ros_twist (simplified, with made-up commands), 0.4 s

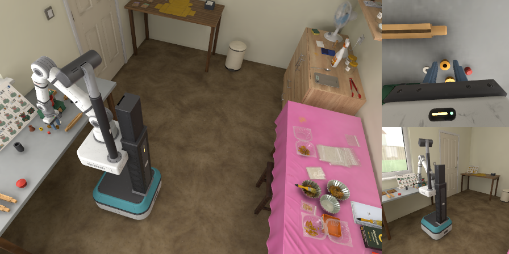R 486 -17 29, -1 0 -100, 0 100 0, 36. Base. Camera -667 831 1441, 12 -63 -77, -96 -27 7

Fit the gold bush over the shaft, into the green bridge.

twist: {linear: {x: 0.000, y: -0.001, z: 0.000}, angular: {x: 0.00, y: 0.00, z: 0.00}}
gripper: {position: 0.000}
cmd_vel: {linear: {x: 0.000, y: 0.000}, angular: {z: 0.000}}
